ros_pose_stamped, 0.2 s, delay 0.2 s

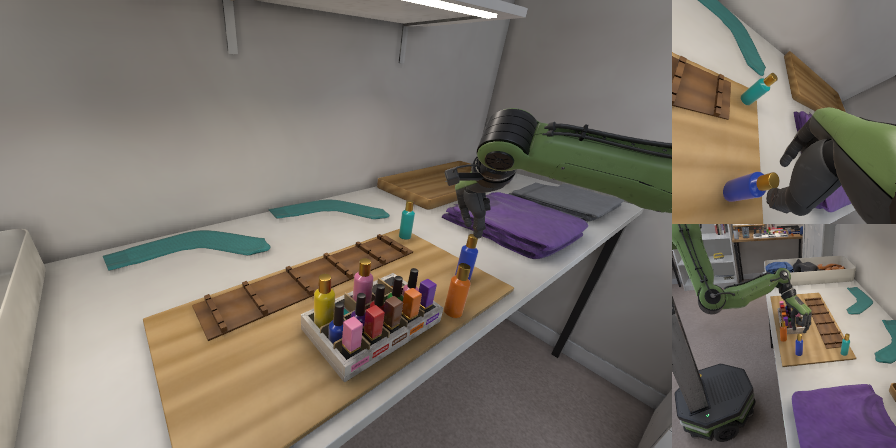R 399 -467 141, -22 -17 -96, 60 -80 0, 18, tips 15 24 124, 15 70 126, 7 43 74, -10 41 66. Base. Camera 306 155 418, 51 -74 -45, -81 -58 3
pose: {position: {x: 0.3986, y: -0.4668, z: 0.1414}, orientation: {x: 0.940, y: 0.311, z: -0.133, w: 0.044}}
gripper: {position: 0.0175}
thumb: {thumb_x: 0.0154, thumb_y: 0.0240, thumb_z: 0.1244}
index: {index_x: 0.0154, index_y: 0.0697, index_z: 0.1258}
middle: {middle_x: 0.0066, middle_y: 0.0433, middle_z: 0.0739}
ring: {ring_x: -0.0102, ring_y: 0.0406, ring_z: 0.0659}
base: {forward: 0.0000, left: 0.0000, turn_left: 0.000}

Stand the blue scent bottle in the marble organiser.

pose: {position: {x: 0.3950, y: -0.4741, z: 0.1412}, orientation: {x: 0.949, y: 0.283, z: -0.134, w: 0.040}}
gripper: {position: 0.0179}
thumb: {thumb_x: 0.0154, thumb_y: 0.0233, thumb_z: 0.1244}
index: {index_x: 0.0157, index_y: 0.0693, index_z: 0.1258}
middle: {middle_x: 0.0066, middle_y: 0.0434, middle_z: 0.0741}
ring: {ring_x: -0.0102, ring_y: 0.0406, ring_z: 0.0660}
